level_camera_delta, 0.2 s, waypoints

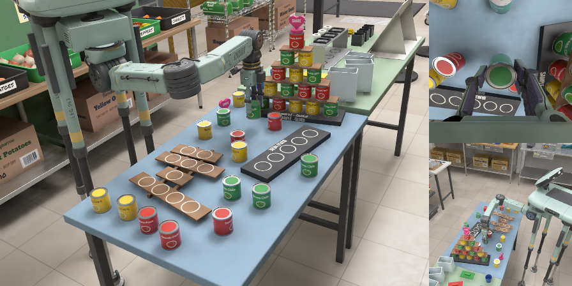R 90 666 1469, 0 100 0, 53 0 85, 52. Base. Camera 769, -4 48 87, 100 8 0

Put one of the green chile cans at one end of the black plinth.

R530480480500536500491 B499500500
